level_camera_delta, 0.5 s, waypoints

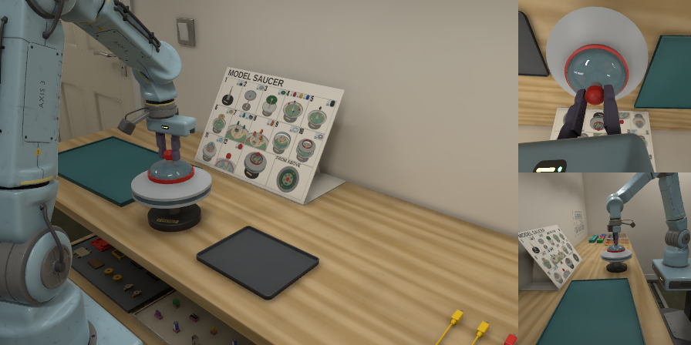R -211 386 975, 0 100 0, -90 0 44, 25. Base. Camera 552, 0 41 91, 100 0 0

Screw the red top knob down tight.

R504502505500570501475
